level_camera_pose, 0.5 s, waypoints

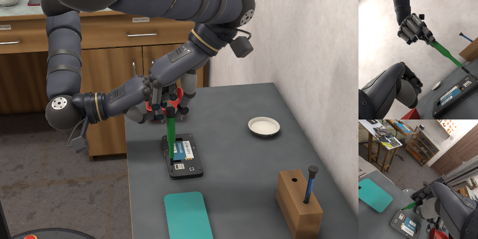R -15 466 709, -2 100 1, -97 -2 -24, 1, tips 16 37 124, 16 62 125, 7 45 63, -10 43 56, -22 42 51. L -18 528 823, 85 49 20, -51 86 5, 0, tips 21 -44 81, 17 -48 124, 6 -44 74, -10 -40 66, -23 -38 60. Base. Camera 1489, 0 56 83, 100 1 0
R496616427498600501403498476001t500500500i500500500m500500500r500500500l500500500 L495632456585549520449586505000t500500500i500500500m500500500r500500500l500500500 B500500500

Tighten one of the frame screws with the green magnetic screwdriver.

R496616427498600501403498476000t502519493i503482493r500499500l501499501 L496632456i500500501m500500501
